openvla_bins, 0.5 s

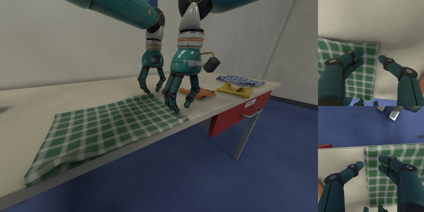R 66 -3 315, -4 91 42, -85 19 -49, 32, tips 0 -25 145, 12 24 147, -12 24 147. L -29 -72 454, -6 91 41, 85 -17 49, 31, tips 0 25 145, 12 -24 146, -12 -23 147. Base. Head 0 26. Camera 976, 0 -90 -44

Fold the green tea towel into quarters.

128 145 136 128 128 128 66 128 128 128 128 128 128 128 128 128 127 145 137 128 128 128 65 128 128 128 128 128 128 128 128 128 128 128 128 128 128
